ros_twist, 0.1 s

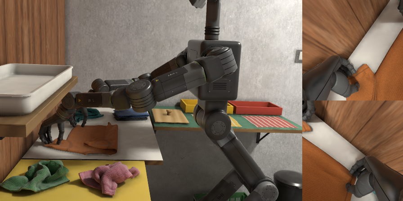R 602 -188 816, 0 0 -100, 100 1 0, 26, tips 15 26 124, 21 67 125, 4 68 125, -13 66 122, -28 69 109. L 671 66 816, 0 0 -100, -91 42 0, 26, tips 15 -26 124, 21 -67 125, 4 -67 125, -12 -67 122, -28 -69 109. Base. Camera 395 1388 1283, -10 -97 -20, -99 9 5

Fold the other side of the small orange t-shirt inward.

right_twist: {linear: {x: -0.019, y: 0.000, z: 0.001}, angular: {x: 0.00, y: 0.00, z: 0.00}}
right_gripper: {position: 0.020}
right_thumb: {thumb_x: 0.001, thumb_y: 0.016, thumb_z: -0.001}
right_index: {index_x: 0.000, index_y: -0.023, index_z: 0.000}
right_middle: {middle_x: 0.000, middle_y: -0.028, middle_z: 0.000}
right_ring: {ring_x: 0.000, ring_y: -0.026, ring_z: 0.000}
right_little: {little_x: 0.000, little_y: -0.021, little_z: 0.000}
left_twist: {linear: {x: -0.011, y: -0.002, z: 0.000}, angular: {x: 0.00, y: 0.00, z: 0.00}}
left_gripper: {position: 0.020}
left_thumb: {thumb_x: -0.001, thumb_y: -0.011, thumb_z: -0.001}
left_index: {index_x: 0.000, index_y: 0.023, index_z: 0.000}
left_middle: {middle_x: 0.000, middle_y: 0.028, middle_z: -0.001}
left_ring: {ring_x: 0.000, ring_y: 0.024, ring_z: 0.000}
left_little: {little_x: 0.000, little_y: 0.021, little_z: 0.000}
cmd_vel: {linear: {x: 0.000, y: 0.000}, angular: {z: 0.00}}
